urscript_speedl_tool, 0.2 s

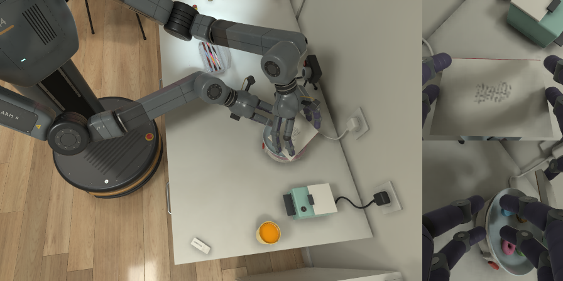R 221 834 468, 81 58 -4, 45 -67 -60, 17, tips 22 -19 176, 22 18 176, -22 18 176, -22 -18 176. L 294 778 375, 40 82 -41, -71 0 -71, 113, tips 22 72 178, 22 -60 177, -22 -81 176, -22 82 176. Camera 1664, 1 91 41, 100 -1 0

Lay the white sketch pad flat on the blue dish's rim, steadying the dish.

speedl(in_tool([-0.002, -0.004, 0.006, 0.00, 0.00, 0.00]), a=5) # right
rq_move(236) # right
set_thumb([0.000, 0.025, 0.000]) # right
set_index([0.000, -0.022, 0.002]) # right
set_middle([0.000, -0.029, 0.001]) # right
set_ring([0.000, 0.029, 0.001]) # right
speedl(in_tool([0.000, 0.000, 0.000, 0.00, 0.00, 0.00]), a=5) # left
rq_move(65) # left
set_thumb([0.000, 0.000, 0.000]) # left
set_index([0.000, 0.000, 0.000]) # left
set_middle([0.000, 0.000, 0.000]) # left
set_ring([0.000, 0.000, 0.000]) # left
